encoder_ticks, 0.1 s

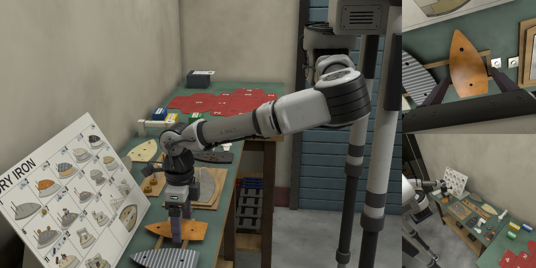R joints -94 94 109 109 92 71 -15, 584 310 824, 0 0 -100, 0 -100 0, 96. Torso joints 669. Base. Camera 361 1179 1399, 18 -92 -36, -98 -18 -3
974,3121,3284,3292,3096,2855,1883,96,669,0,0,2048

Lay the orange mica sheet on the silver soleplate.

974,3119,3287,3291,3100,2852,1883,96,669,0,0,2048
